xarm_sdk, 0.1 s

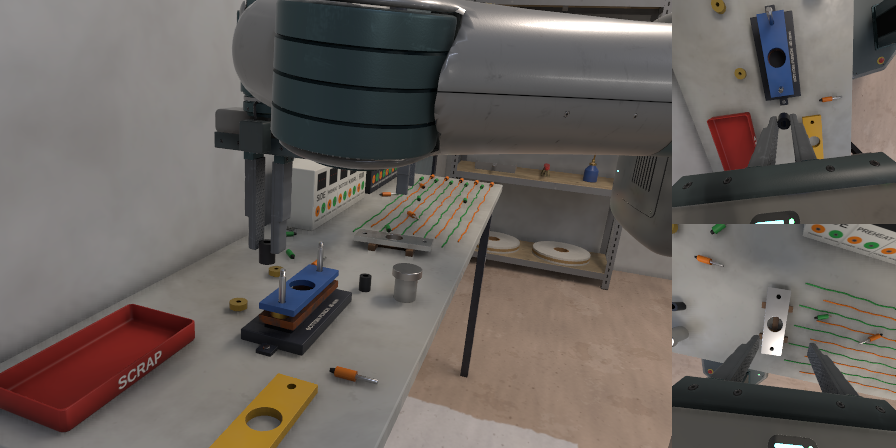R 470 -363 944, 0 0 -100, -6 -100 0, 84. L 601 169 966, 0 0 -100, -99 16 0, 21. Base. Camera 381 786 1194, 20 -94 -29, -97 -22 6
right.set_servo_cartesian([469.5, -362.8, 944.4, 179.9, 0.3, -3.3])
right.set_gripper_position(558)
left.set_servo_cartesian([600.6, 169.2, 966.4, 180.0, -0.2, -99.0])
left.set_gripper_position(139)
base.move(0.0, 0.0, 0.0)

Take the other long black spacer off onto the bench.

right.set_servo_cartesian([469.5, -362.4, 944.6, 179.9, 0.2, -3.3])
left.set_servo_cartesian([608.1, 221.4, 942.5, 180.0, 0.0, -99.0])
left.set_gripper_position(0)
